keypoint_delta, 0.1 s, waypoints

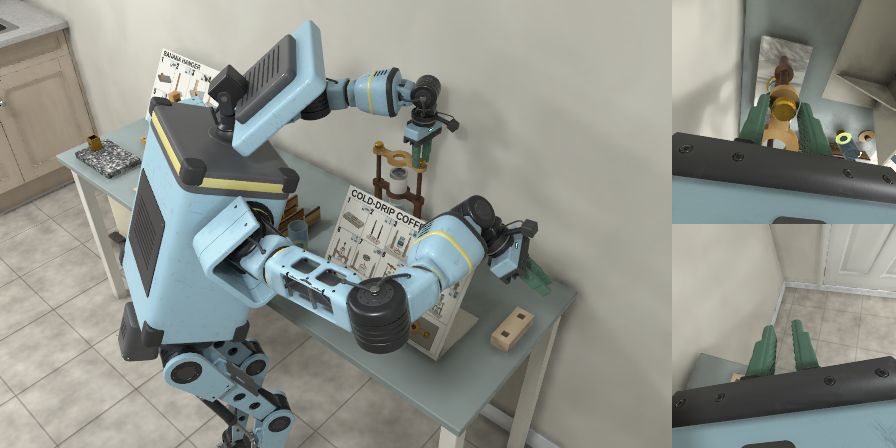R 393 856 894, 73 64 -25, -33 0 -95, 19. L 214 916 1465, -1 100 0, -69 0 -73, 33. Base. Camera 1207, -2 61 79, 100 3 0

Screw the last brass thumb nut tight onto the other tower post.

R500500500499500501500500501 L500500500530501486470500514 B500500500
